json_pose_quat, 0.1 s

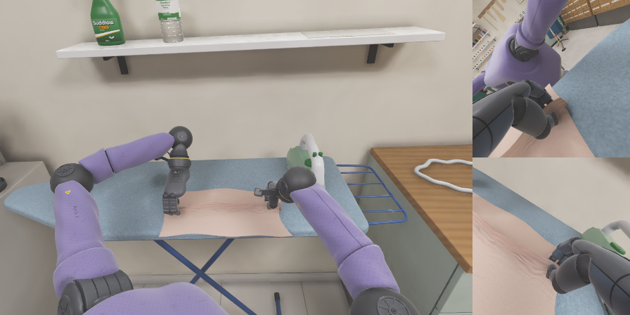R 606 245 895, -12 17 -98, 73 69 3, 0, tips 20 48 96, 26 60 105, 7 60 105. L 423 447 893, 0 -1 -100, 74 67 -1, 0, tips 19 -40 100, 26 -55 105, 7 -55 105. Camera 143 -130 1420, 58 63 -51, 72 -70 -5
{"right": {"position": [0.606, 0.245, 0.895], "rotation": [0.087, -0.393, -0.914, -0.055], "gripper": 0.000, "thumb": [0.020, 0.048, 0.096], "index": [0.026, 0.060, 0.105], "middle": [0.007, 0.060, 0.105]}, "left": {"position": [0.423, 0.447, 0.893], "rotation": [0.000, -0.404, -0.915, 0.005], "gripper": 0.000, "thumb": [0.019, -0.040, 0.100], "index": [0.026, -0.055, 0.105], "middle": [0.007, -0.055, 0.105]}}

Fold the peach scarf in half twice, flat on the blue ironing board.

{"right": {"position": [0.605, 0.245, 0.891], "rotation": [0.088, -0.393, -0.914, -0.051], "thumb": [0.021, 0.061, 0.091], "index": [0.026, 0.037, 0.096], "middle": [0.007, 0.047, 0.102]}, "left": {"position": [0.424, 0.448, 0.890], "rotation": [0.000, -0.404, -0.915, 0.004], "thumb": [0.021, -0.061, 0.089], "index": [0.026, -0.029, 0.093], "middle": [0.007, -0.040, 0.100]}}
